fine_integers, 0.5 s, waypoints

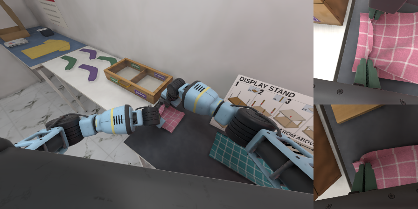R 609 9 832, 23 16 -96, -47 -84 -26, 2. L 503 64 832, 52 -3 -85, -46 -85 -26, 2. Base. Head 8 50. Camera 145 11 1388, 64 9 -77, 14 -99 0
60884,923,83188,-28072,7599,-2630,199,50274,6364,83222,-27946,8105,-8054,242,0,0,0,1394,8716

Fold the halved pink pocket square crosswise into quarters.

61284,1575,82183,-27934,7576,-2725,0,50579,7003,82318,-27826,8065,-8096,27,8,16,3,1388,8702
